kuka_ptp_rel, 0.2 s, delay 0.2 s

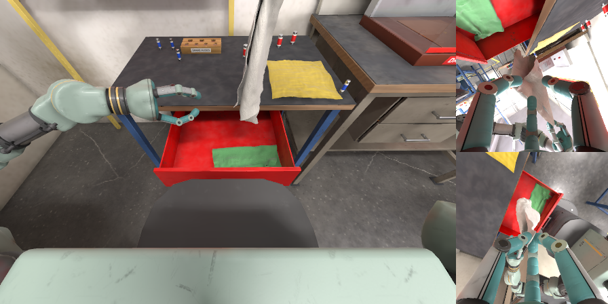R joints 140 12 -100 61 -109 149 -7, 458 -84 1146, 0 0 -100, -100 2 0, 0, tips 0 -9 148, 6 5 149, -5 5 148. L joints 64 64 -58 130 -87 33 66, 454 87 916, 33 -91 -26, 94 34 0, 39, tips 0 28 147, 23 -13 147, -24 -14 147. Torso joints 160. Base. Head 0 55. Camera 105 -7 1185, 56 0 -83, 0 -100 -1

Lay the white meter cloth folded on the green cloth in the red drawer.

R: PTP_REL {A1 -0.12, A2 -0.02, A3 0.09, A4 0.06, A5 0.17, A6 -0.18, A7 5.86}
R: GRIP(16.2)
L: PTP_REL {A1 1.05, A2 -1.35, A3 -0.69, A4 1.43, A5 -5.98, A6 -0.75, A7 6.83}
L: GRIP(29.1)
L: SET_thumb({thumb_x 0.0, thumb_y 1.7, thumb_z -0.1})
L: SET_index({index_x 3.5, index_y -1.9, index_z 0.8})
L: SET_middle({middle_x -2.6, middle_y -0.9, middle_z 0.8})
